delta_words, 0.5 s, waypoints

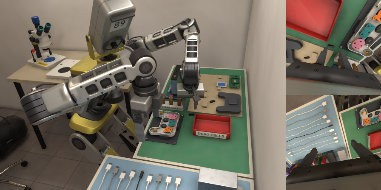R -26 490 588, 0 100 0, 39 0 92, 110. L 150 673 914, 2 98 20, -99 0 11, 38. Base. Camera 738, -5 54 84, 100 9 0

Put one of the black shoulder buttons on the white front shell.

R right 0 L right 12 down 31 away 7 tipaway 4 ccw 3 B500500500
